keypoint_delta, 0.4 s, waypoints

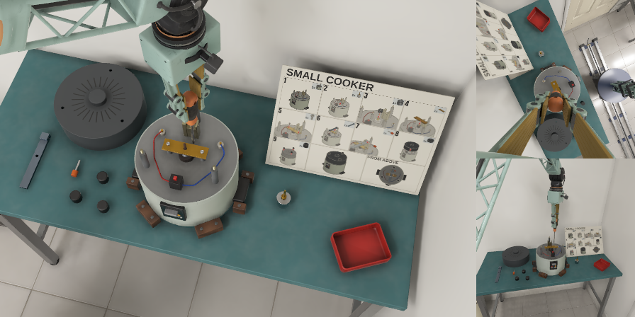R -98 989 604, -1 100 -2, -72 -2 -70, 32. Base. Camera 2141, 0 90 44, 100 0 0

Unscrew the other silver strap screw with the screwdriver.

R508500498484500467518501533 B500500500
